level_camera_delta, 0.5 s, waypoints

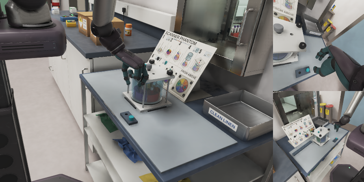R 13 359 800, 5 100 1, 98 -5 -20, 30, tips 14 24 124, 24 69 125, 6 69 125, -10 40 66, -21 39 60. Base. Camera 1317, 3 44 90, 100 -6 0

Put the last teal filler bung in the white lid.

R496606478499509500501t500499500i500500500m500501500r500500500l500500500 B501499500
